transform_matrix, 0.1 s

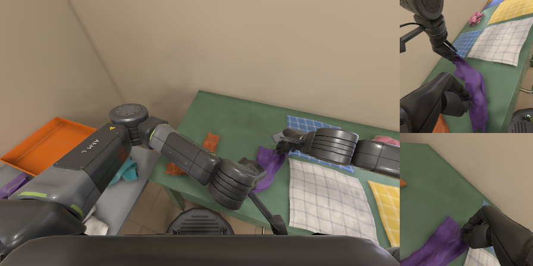R 339 -305 955, 0 0 -100, 97 -25 -1, 0, tips 14 39 125, 20 52 126, 3 50 125, -13 47 122, -28 49 109. L 210 -153 956, 0 0 -100, -62 78 0, 0, tips 15 -37 125, 20 -51 126, 3 -50 125, -13 -47 121, -27 -49 109. Base. Head 0 52. Camera 74 -3 1414, 60 0 -80, 0 -100 0
right matrix: 0.248 0.969 -0.004 0.339 0.969 -0.248 0.005 -0.305 0.004 -0.005 -1.000 0.955; gripper: 0.000; thumb: 0.014 0.039 0.125; index: 0.020 0.052 0.126; middle: 0.003 0.050 0.125; ring: -0.013 0.047 0.122; little: -0.028 0.049 0.109
left matrix: -0.784 -0.621 0.000 0.210 -0.621 0.784 -0.001 -0.153 0.000 -0.001 -1.000 0.956; gripper: 0.000; thumb: 0.015 -0.037 0.125; index: 0.020 -0.051 0.126; middle: 0.003 -0.050 0.125; ring: -0.013 -0.047 0.121; little: -0.027 -0.049 0.109
base: 0.000 0.000 0.000
head: -0.001 0.906

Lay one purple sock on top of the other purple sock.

right matrix: 0.249 0.969 -0.006 0.335 0.969 -0.249 0.004 -0.307 0.003 -0.007 -1.000 0.953; thumb: 0.019 0.071 0.109; index: 0.019 0.033 0.118; middle: 0.005 0.041 0.121
left matrix: -0.784 -0.621 0.000 0.205 -0.621 0.784 0.000 -0.155 0.000 -0.001 -1.000 0.954; thumb: 0.018 -0.069 0.109; index: 0.019 -0.032 0.117; middle: 0.005 -0.043 0.120
